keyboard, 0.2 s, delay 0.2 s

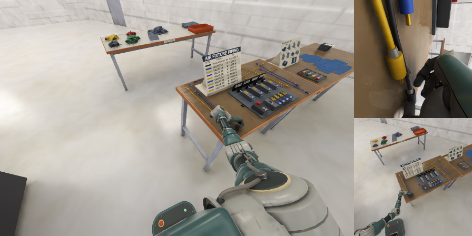R 424 697 453, 43 68 -60, 82 -2 57, 15, tips 18 26 107, 17 68 108, 6 43 74, -10 40 66, -21 39 60. Base. Head -23 50. Camera 1561, 0 77 63, 100 0 0

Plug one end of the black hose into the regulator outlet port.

-
